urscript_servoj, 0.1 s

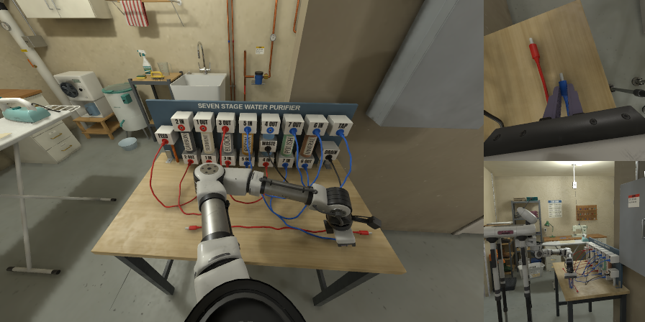R joints -24 84 96 127 -78 -64 -9, 521 -338 18, -4 -42 -91, -100 10 0, 13. Torso joints 573. Base. Camera 255 4 594, 76 3 -65, 5 -100 0
servoj([-0.4215, 1.4700, 1.6757, 2.2220, -1.3625, -1.1156, -0.1528])
rq_move(224)
set_torso([0.573])
set_base([0.000, 0.000, 0.0000])

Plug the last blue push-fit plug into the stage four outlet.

servoj([-0.4545, 1.5205, 1.6140, 2.2598, -1.4048, -1.1428, -0.2368])
rq_move(255)
set_base([0.000, 0.000, 0.0001])
